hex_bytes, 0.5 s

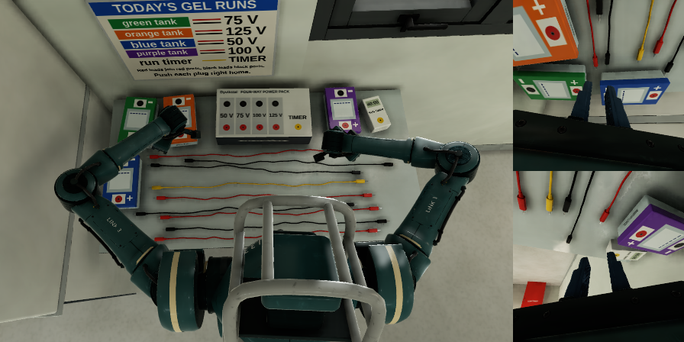R 325 1031 421, 51 81 29, -60 10 80, 26. L -310 1024 421, -40 92 3, -24 -8 -97, 21. Base. Camera 1193, 0 95 30, 100 0 0

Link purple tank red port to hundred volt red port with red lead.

8BE8EFBA592E667ADEC2A726793C0E70A72D427CFB800800800
